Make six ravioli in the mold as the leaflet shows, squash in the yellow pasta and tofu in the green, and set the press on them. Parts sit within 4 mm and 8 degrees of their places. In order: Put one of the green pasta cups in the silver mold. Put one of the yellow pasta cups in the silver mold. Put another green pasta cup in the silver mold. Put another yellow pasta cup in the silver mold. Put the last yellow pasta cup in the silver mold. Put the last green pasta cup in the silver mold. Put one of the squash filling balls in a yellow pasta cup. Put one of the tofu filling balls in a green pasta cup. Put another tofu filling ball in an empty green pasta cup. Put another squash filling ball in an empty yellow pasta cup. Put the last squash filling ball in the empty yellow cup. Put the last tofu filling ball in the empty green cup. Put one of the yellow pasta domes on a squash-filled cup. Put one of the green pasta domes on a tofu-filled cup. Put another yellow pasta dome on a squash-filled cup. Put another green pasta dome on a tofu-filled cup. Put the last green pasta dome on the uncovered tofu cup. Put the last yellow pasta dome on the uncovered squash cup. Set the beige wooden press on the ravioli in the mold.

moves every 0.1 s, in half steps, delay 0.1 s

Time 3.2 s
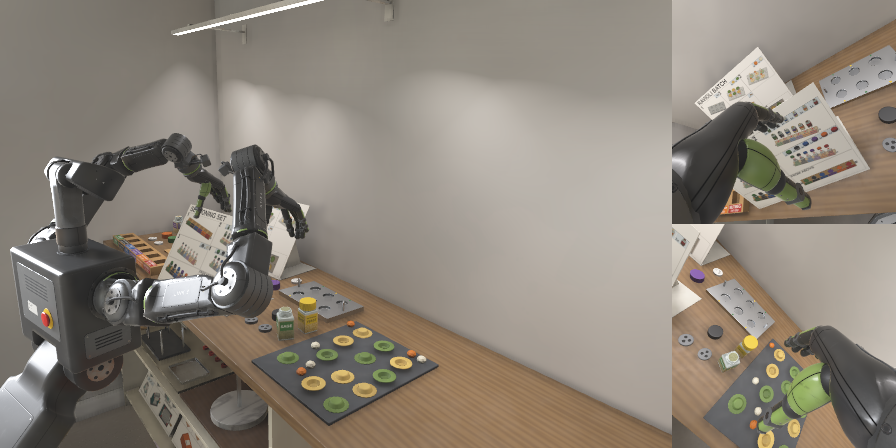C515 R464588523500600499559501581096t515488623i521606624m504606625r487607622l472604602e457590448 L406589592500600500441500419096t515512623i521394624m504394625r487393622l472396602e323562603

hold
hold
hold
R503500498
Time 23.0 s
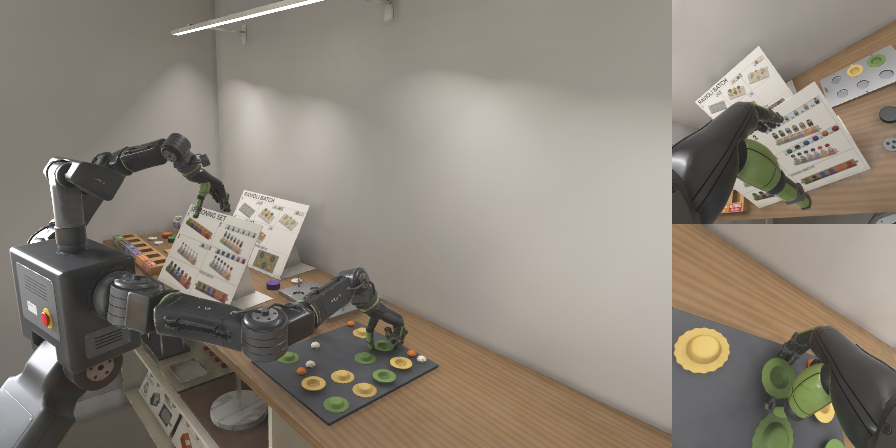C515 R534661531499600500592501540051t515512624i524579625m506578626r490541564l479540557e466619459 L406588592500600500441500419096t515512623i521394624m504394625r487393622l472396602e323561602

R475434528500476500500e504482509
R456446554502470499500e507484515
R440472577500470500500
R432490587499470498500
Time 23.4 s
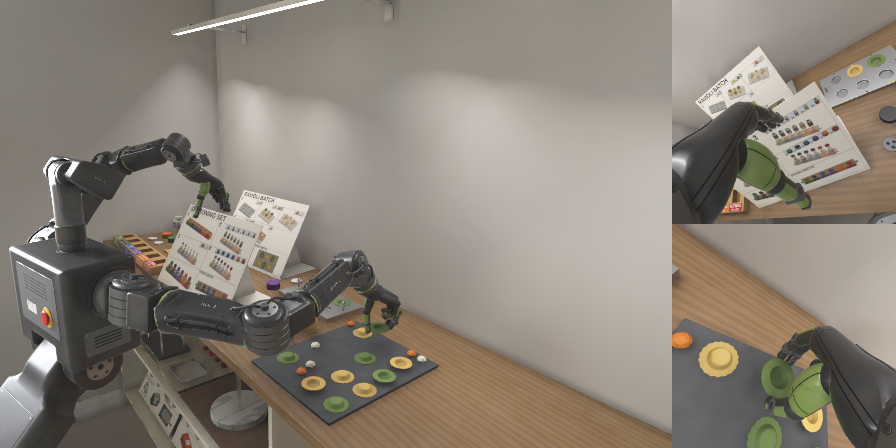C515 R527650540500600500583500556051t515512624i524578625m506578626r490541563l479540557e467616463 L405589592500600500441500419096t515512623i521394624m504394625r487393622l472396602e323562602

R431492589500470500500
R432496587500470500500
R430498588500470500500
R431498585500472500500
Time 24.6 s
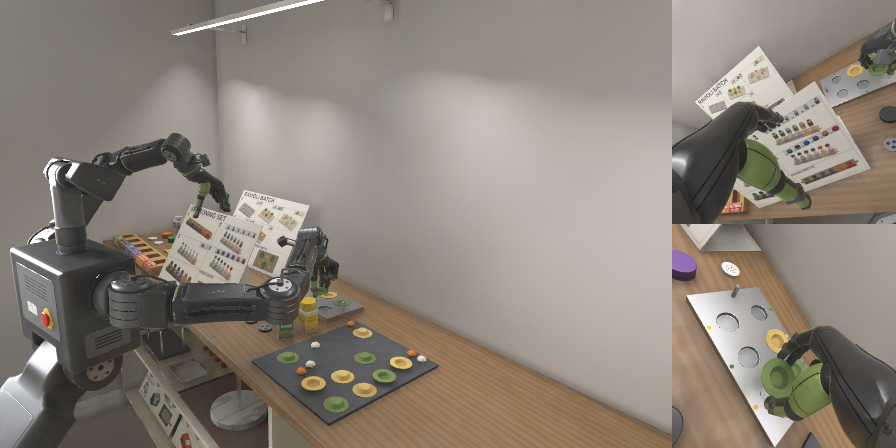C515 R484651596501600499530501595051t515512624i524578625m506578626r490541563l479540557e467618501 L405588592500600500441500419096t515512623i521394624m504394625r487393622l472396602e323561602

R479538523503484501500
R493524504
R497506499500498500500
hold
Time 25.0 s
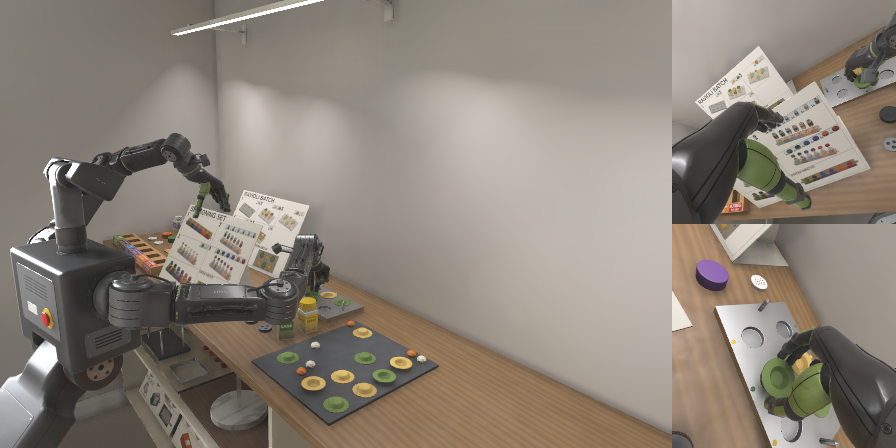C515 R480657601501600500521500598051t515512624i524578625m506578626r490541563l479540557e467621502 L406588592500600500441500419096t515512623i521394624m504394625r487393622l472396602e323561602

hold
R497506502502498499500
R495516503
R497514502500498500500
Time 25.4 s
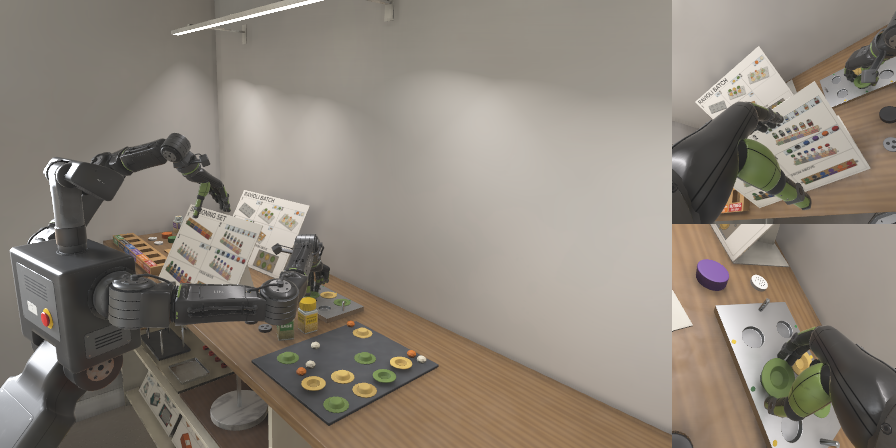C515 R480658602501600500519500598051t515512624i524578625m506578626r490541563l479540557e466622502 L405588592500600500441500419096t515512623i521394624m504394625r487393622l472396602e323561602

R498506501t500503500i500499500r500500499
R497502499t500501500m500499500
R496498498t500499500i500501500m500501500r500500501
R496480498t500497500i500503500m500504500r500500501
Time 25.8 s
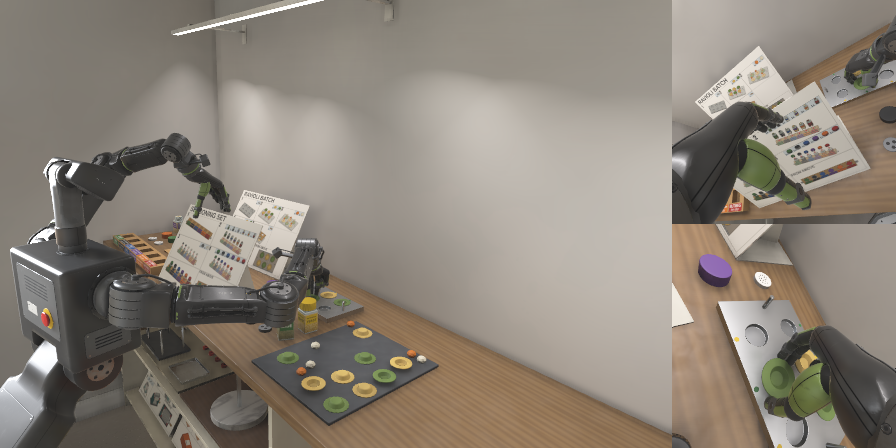C515 R480660602501600500519500598052t515511625i524578625m506578626r490541563l479540557e466623502 L405588592500600500441500419096t515512623i521394624m504394625r487393622l472396602e323561602

R496460493t500495500i500506500m500506500
R488436474500502500500i500506500m500507500r500500501l500500501e507468481
R479424449500504500500t500499500r500500502l500500502
R471430426500506500500
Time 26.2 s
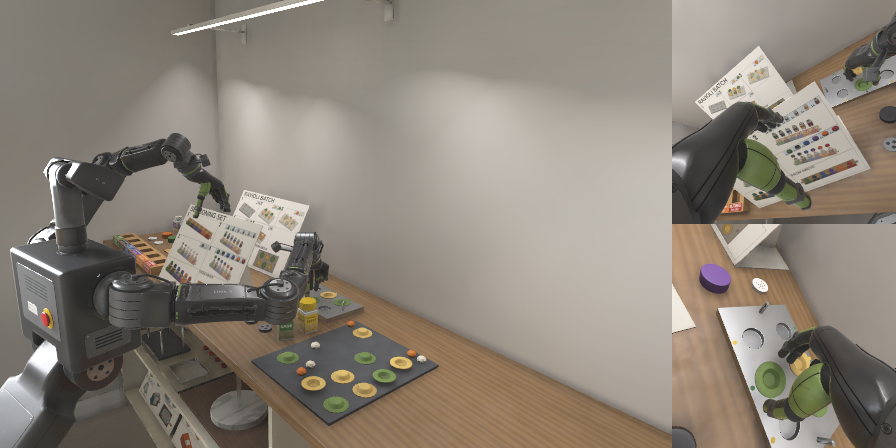C515 R479651598501600500520500598062t515507625i524584625m506585626r490541564l479539558e468617498 L406589592500600500441500419096t515512623i521394624m504394625r487393622l472396602e323561602

R466446410500506500500r500499501
R466458403500504500500
R467464400500504500500
R470472398498504501500m500499499
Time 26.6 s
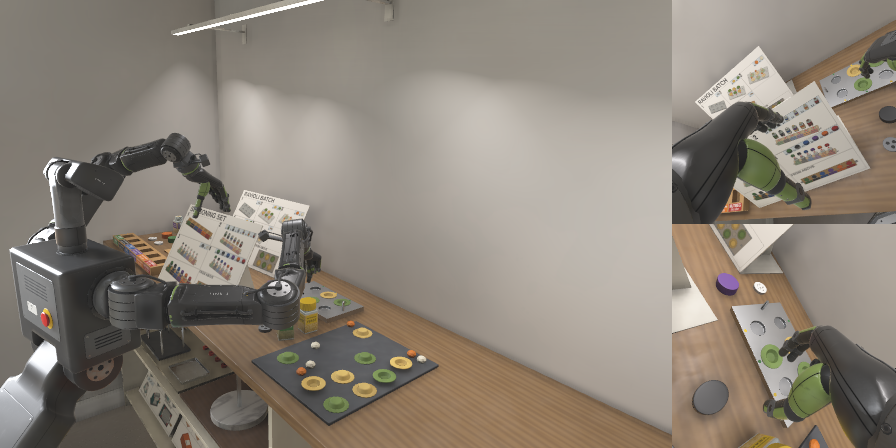C515 R472640579501600501524499597063t515508625i524585625m506586626r491540565l479539559e469615479 L405588592500600500441500419096t515512623i521394624m504394625r487393622l472396602e323562602

R475478395498504501500r500500501e488490403
R482486390498504501500e479488397
R488492389498506501500
R495496389
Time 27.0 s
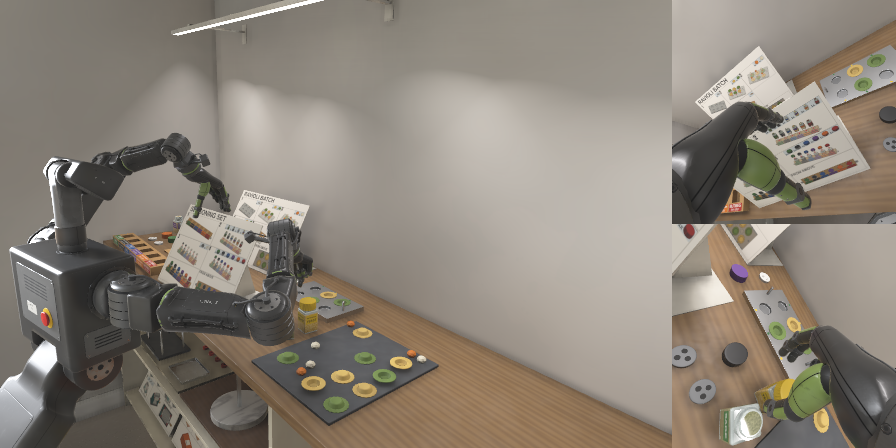C515 R468636556501600501527499596062t515508625i524585625m506585625r491540566l479540559e465613457 L405588592500600500441500419096t515512623i521394624m504394625r487393622l472396602e323561602

R501498390498504501500
R506500391498504501500
R513498391498504501500
R520502394498504501500
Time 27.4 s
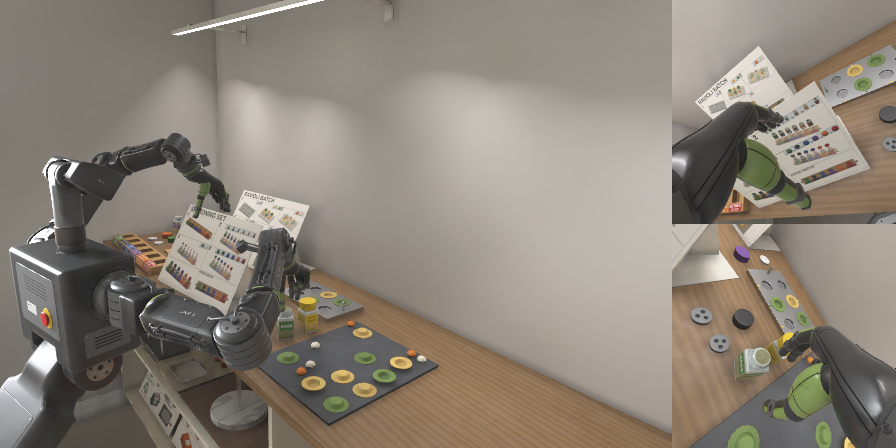C515 R470636529500600501531499595062t515508625i524585625m506585625r491540566l479540559e453613434 L405588592500600500441500419096t515512623i521394624m504394625r487393622l472396602e323561602

R526508396497504499500
R532516398497504499500e430502431
R537522402498504501500e434508442
R542528406500506500500
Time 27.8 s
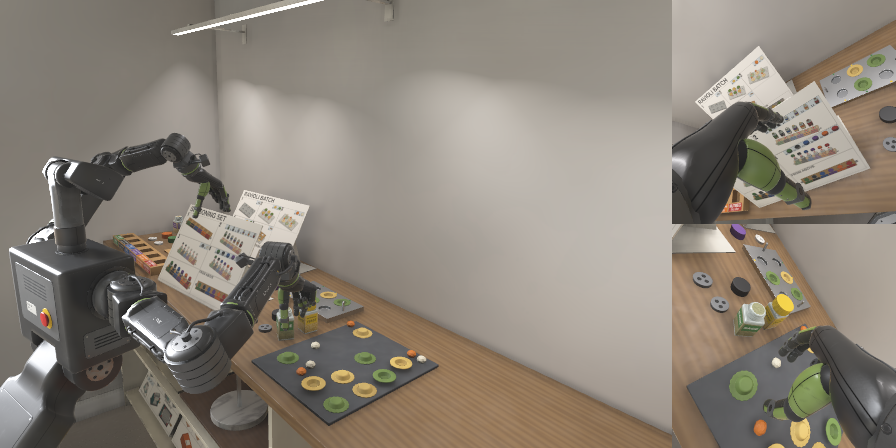C515 R476639510500600500534500594062t515508625i524585625m506585625r491540566l479540559e438614419 L405588592500600500441500419096t515512623i521394624m504394625r487393622l472396602e323562602

R544536410500506500500
R542546414498504501500
R539550425498504501500
R527548449
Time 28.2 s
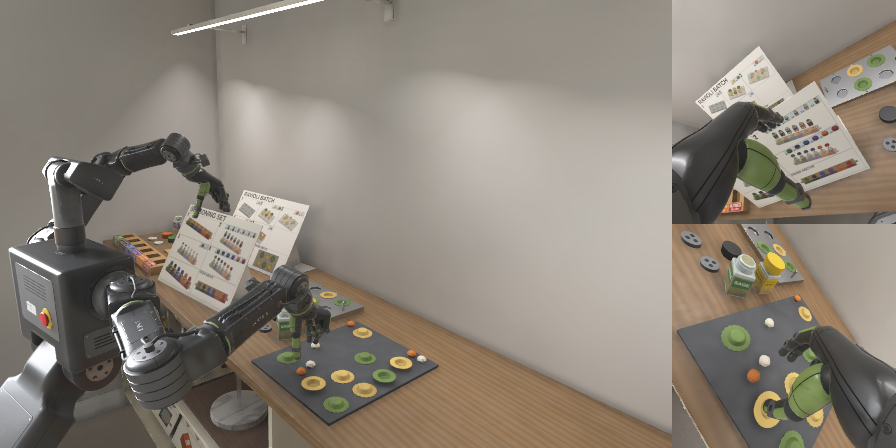C515 R486648490500600501537499593062t515508625i524585625m506585625r491540566l479540559e427614413 L405588592500600500441500419096t515512623i521394624m504394625r487393622l472396602e323561602

R513542475499502498500
R503524493
hold
R498500501
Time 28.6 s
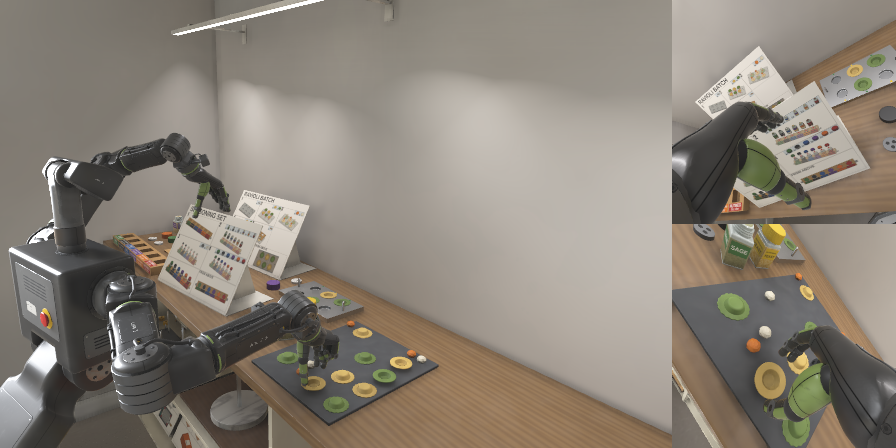C515 R489656485500600501538499592062t515508625i524585625m506585625r491540566l479540559e426615412 L405588592500600500441500419096t515512623i521394624m504394625r487393622l472396602e323561602

R498498501
hold
hold
R499498503
R499498506
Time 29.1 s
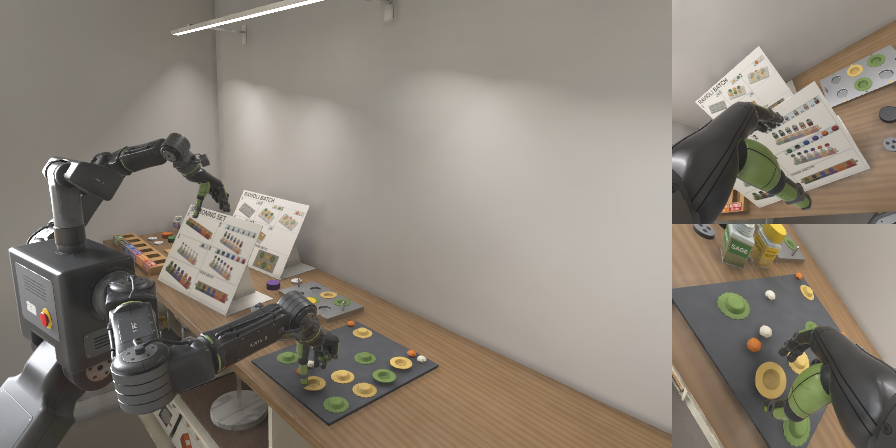C515 R489656485500600500538499592062t515508625i524585625m506585625r491540566l479540559e426614412 L405588592500600500441500419096t515512623i521394624m504394625r487393622l472396602e323561602

hold
hold
hold
R502512499501502502500
R503526501
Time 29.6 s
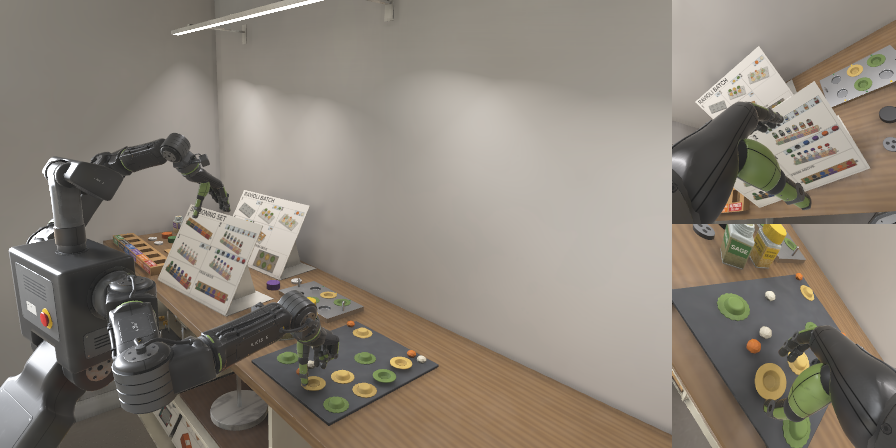C515 R489657486500600501539499592062t515508625i524585625m506585625r491540566l479540559e426614412 L405588592500600500441500419096t515512623i521394624m504394625r487393622l472396602e323561602

R503528501e502508499
R500522500t500506500i500494500m500494500e502508499
R498512501t500512500i500488500m500488500e499504498
R497506502i500488500m500488500
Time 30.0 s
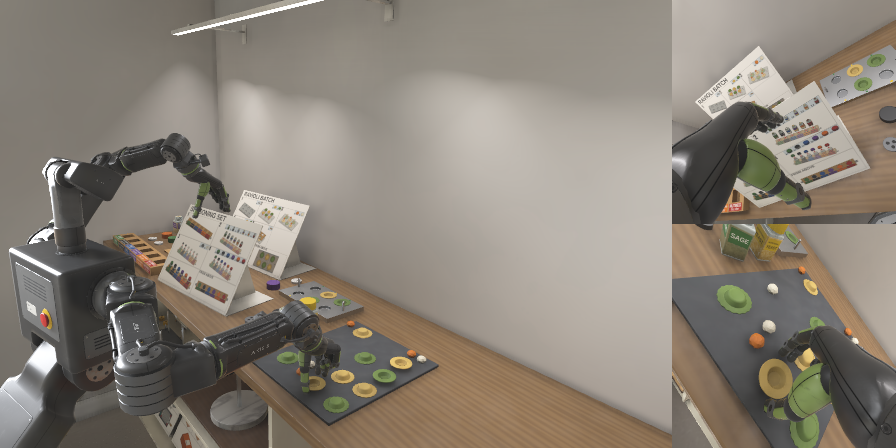C515 R490662485499600501539499592052t515513625i524580626m506579625r491540566l479540559e426616412 L405588592500600500441500419096t515512623i521394624m504394625r487393622l472396602e323562602

Rt500502500i500496500m500493500
Ri500501500m500502500r499500499
Rr500500498l500500499
R497498499r500500497l500500498
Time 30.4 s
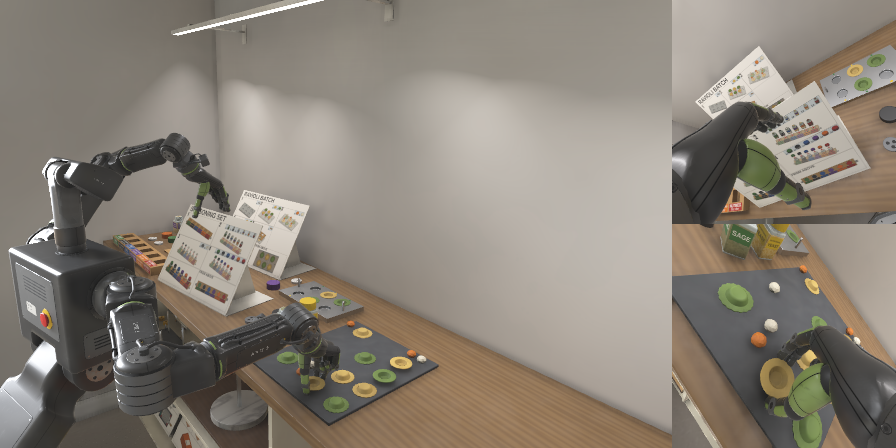C515 R490663486500600501539499592052t515512625i524579626m506579626r490540566l479540559e426615412 L405588592500600500441500419096t515512623i521394624m504394625r487393622l472396602e323562602

R498484501t501504500i499498500m500498500
R498464504500498500500r500501498
R498440516500494500500
R494422532500492500500m500499499
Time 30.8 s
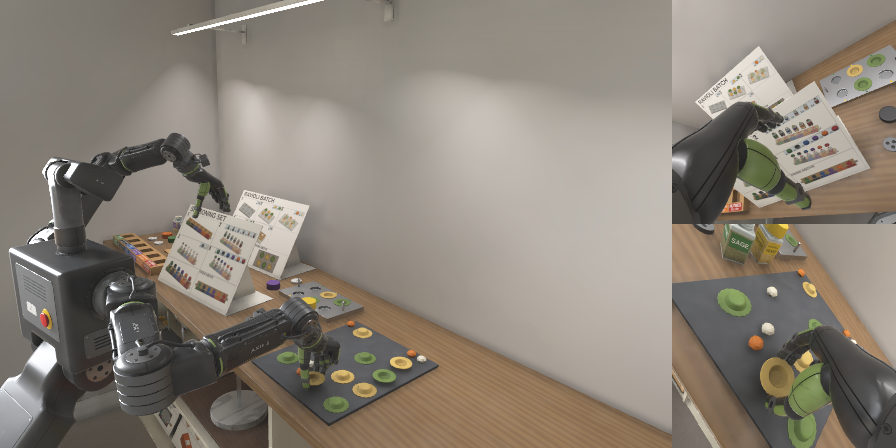C515 R490656487500600501537499593051t515513625i523579626m506578626r490541563l478540557e427615413 L405588592500600500441500419096t515512623i521394624m504394625r487393622l472396602e323562602

R490422559500490500500
R485432584500490500500
R485444598500490500500
R483452603500490500500
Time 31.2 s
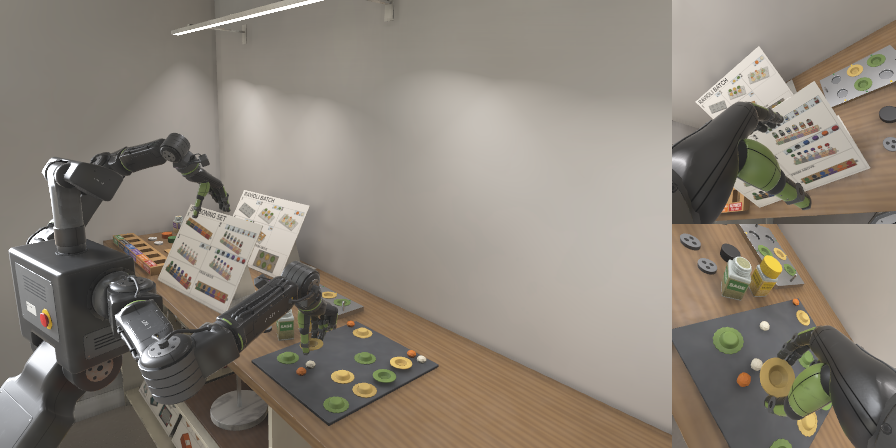C515 R487641503499600501530499595051t515513625i523579626m506578625r490541563l478540557e439613420 L405588592500600500441500419096t515512623i521394624m504394625r487393622l472396602e323562602

R483458606500490500500
R481466607500490500500
R482476609500490500500
R481484610500490500500
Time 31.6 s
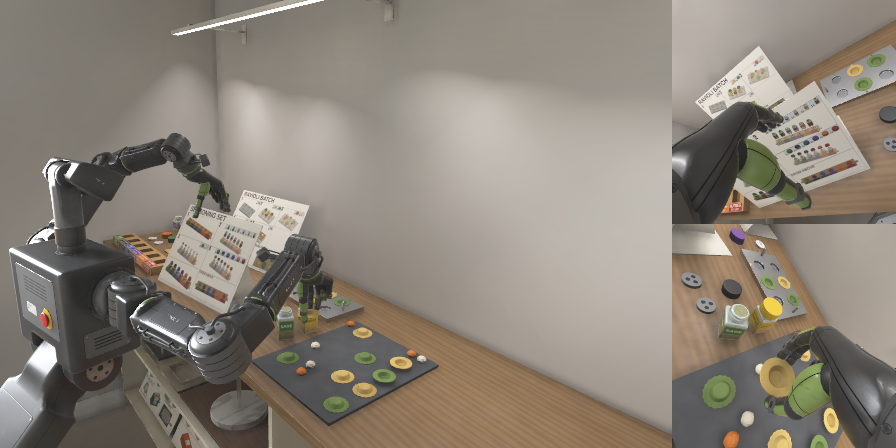C515 R483634526499600500523500597051t515513625i523579626m506578625r490541563l478540557e454613436 L405588592500600500441500419096t515512623i521394624m504394625r487393622l472396602e323562602

R481492610502490499500
R480496613502490499500e543496589
R480496613502490499500t499503499i500498499e538494592
R482496612502490499500e532492598
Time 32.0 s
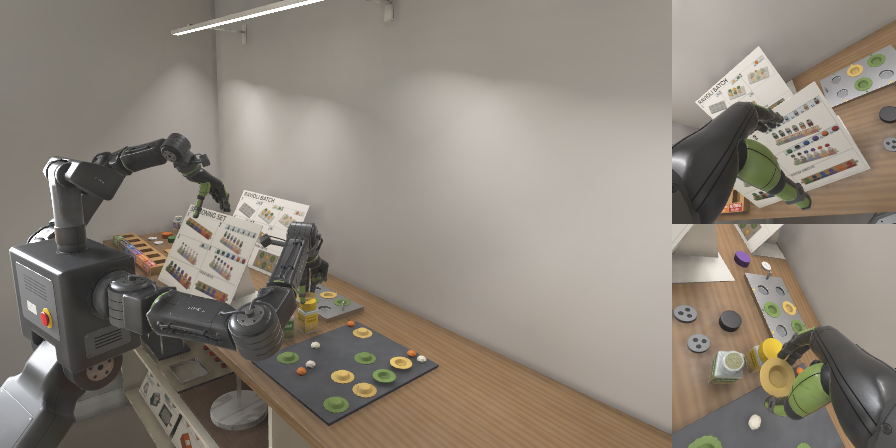C515 R479633553499600500514500599051t515513624i523579625m506578625r490541563l478540557e465613457 L406589592500600500441500419096t515512623i521394624m504394625r487393622l472396602e323561602

R481498610500490500500
R481498610502490499500
R479506611502490499500
R479514608502490499500
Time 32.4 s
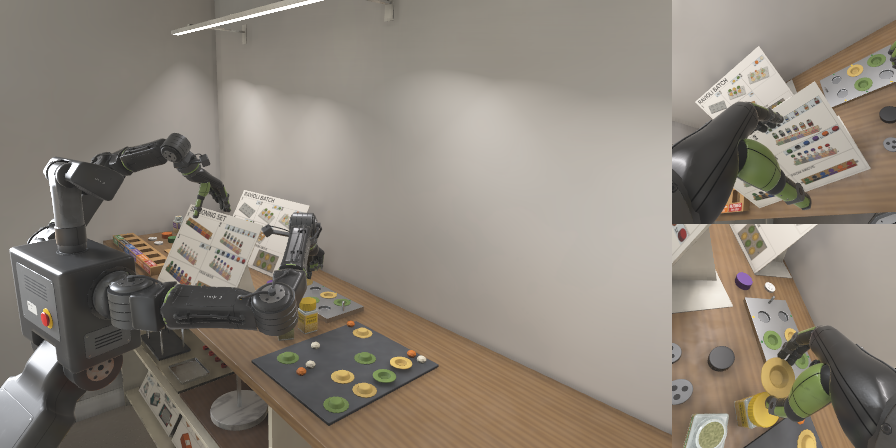C515 R475634577499600500507500600051t514513624i524579625m506578625r490541563l478540557e469612479 L405588592500600500441500419096t515512623i521394624m504394625r487393622l472396602e323561602

R480522606500490500500
R482530605500490500500
R482538605502490499500
R481546600502490499500e476512589
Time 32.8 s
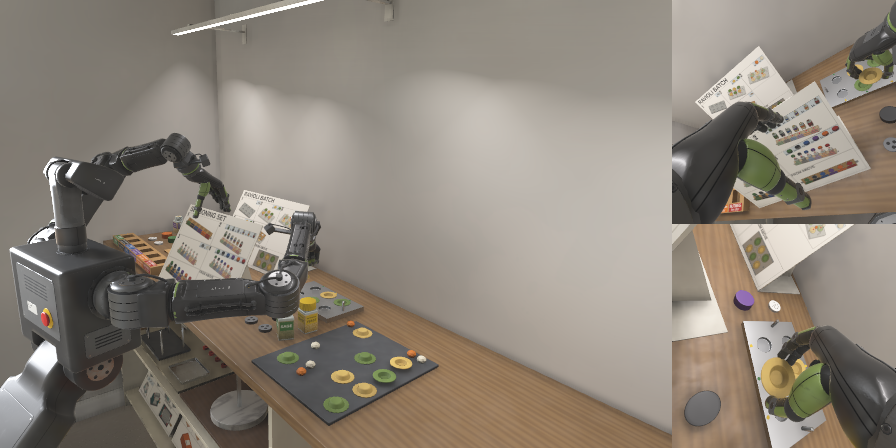C515 R472640598499600499500501600051t514513624i524579625m506578625r490541563l478540557e467614501 L405588592500600500441500419096t515512623i521394624m504394625r487393622l472396602e323561602

R483556592502490499500e475514583
R485562581502490499500
R491562553502492499500
R496552524
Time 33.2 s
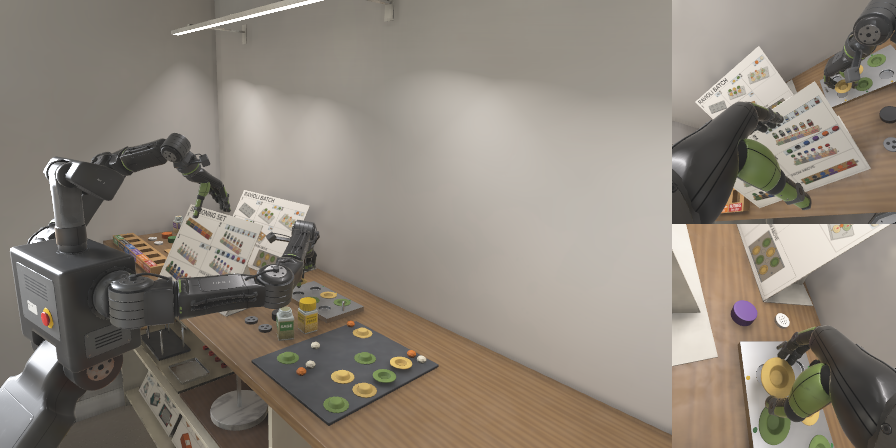C515 R469654615499600499493501600051t514513624i524579625m506578625r490541563l478540557e461618517 L405589592500600500441500419096t515512623i521394624m504394625r487393622l472396602e323561602

R498528504502498499500
Rt501504500m500499500
hold
hold
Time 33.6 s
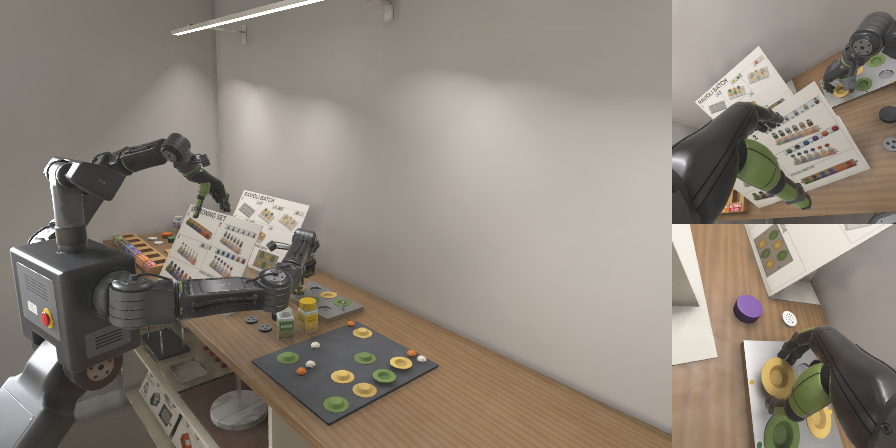C515 R469657615500600500492500600051t515513624i524579625m506578625r490541563l478540557e461620517 L405588592500600500441500419096t515512623i521394624m504394625r487393622l472396602e323561602

hold
hold
R499498498
R498498497
hold
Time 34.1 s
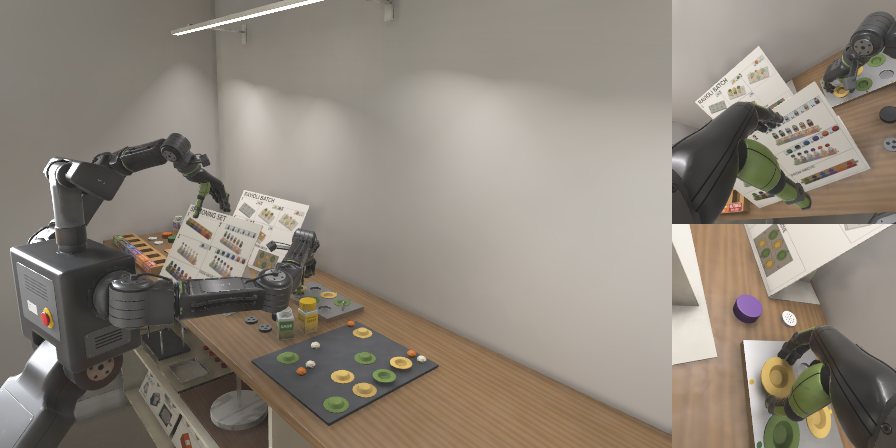C515 R469658615500600500492500600051t515513624i524579625m506579625r490541563l478540557e461620517 L405588592500600500441500419096t515512623i521394624m504394625r487393622l472396602e323561602

hold
hold
R498504501
R497512502501500497500
R497512502
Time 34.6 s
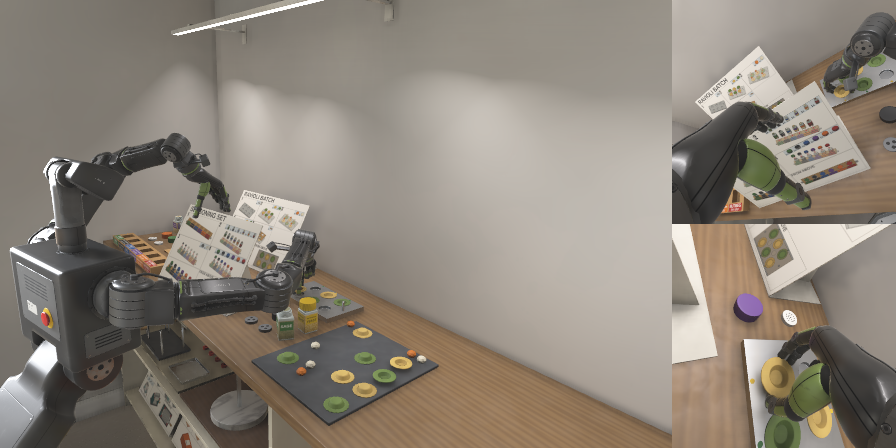C515 R469659615500600500492500600051t515513624i524579625m506579625r490541563l478540557e461621517 L405588592500600500441500419096t515512623i521394624m504394625r487393622l472396602e323561602

R497506499t500502500
Rt500501500i500499500m500499500
R499496498t500499500i500501500m500501500
R499480498500502500500t500497500i500504500m500504500
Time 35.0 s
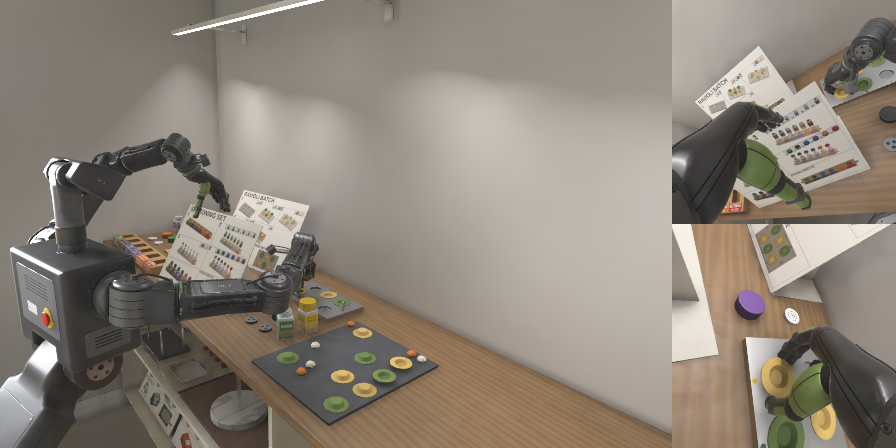C515 R469660615501600500492500600052t515512624i524579625m506579625r490541563l478540557e461621517 L405588592500600500441500419096t515512623i521394624m504394625r487393622l472396602e323561602

R505462492500506500500t500495500i500505500m500506500
R528454473500516500500t500496500m500505500
R554458451500524500500t500498500i500503500m500503500r500500502l500500501
R570474436500528500500l500500502e522484445
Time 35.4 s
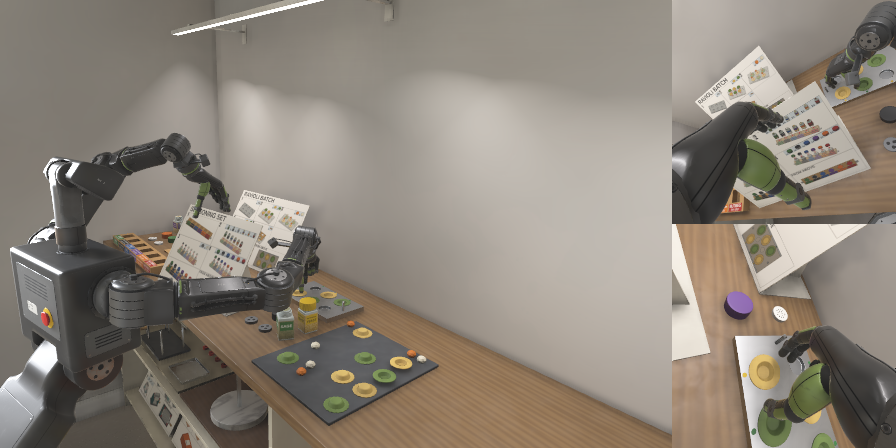C515 R475652610501600500503500600061t515508624i524584625m506584625r490541563l478540557e464618512 L405588592500600500441500419096t515512623i521394624m504394625r487393622l472396602e323561602

R576490430500528500500
R578498429500528500500r500500502
R575498428500528500500
R574498424499528498500
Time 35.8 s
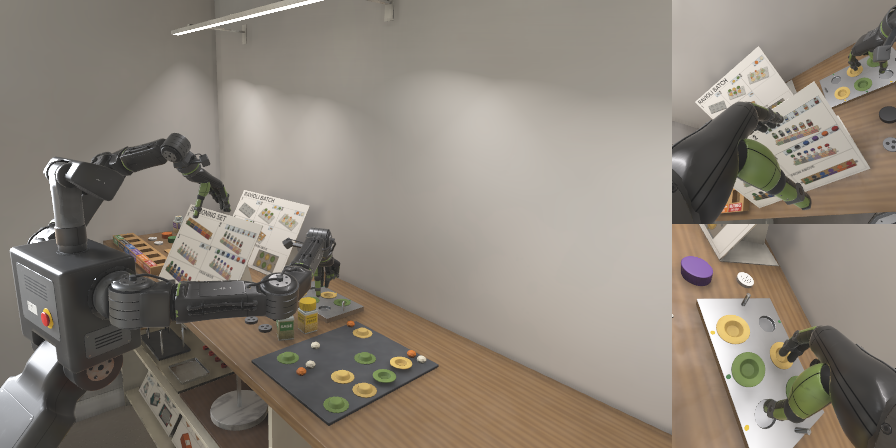C515 R493651595500600500524500597062t515508624i524585625m506585625r490541566l478540559e468617499 L406588592500600500441500419096t515512623i521394624m504394625r487393622l472396602e323561602

R570496420500528500500
R567496419500528500500e506496439
R566498417500528500500e505494445
R563496414499528498500e502494444
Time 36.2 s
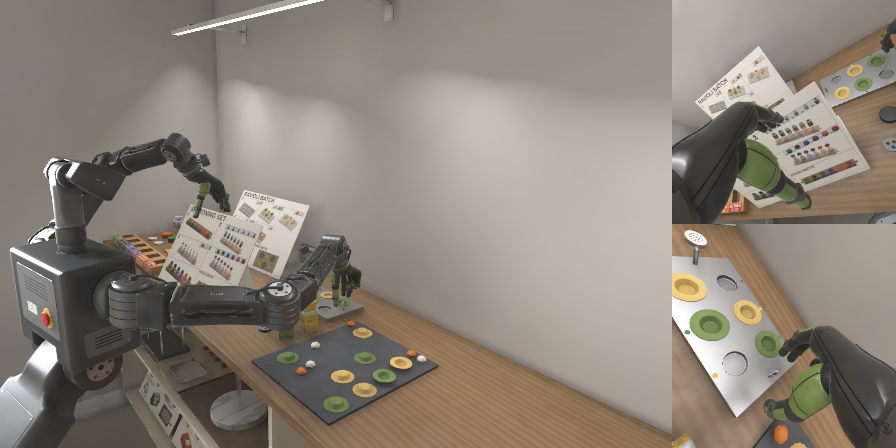C515 R508651577500600500544500590062t515508624i524585625m506585625r490541566l478540559e469617486 L405588592500600500441500419096t515512623i521394624m504394625r487393622l472396602e323561602

R560498412497528499500
R557496411500528500500
R554498410500528500500
R552498407500528500500
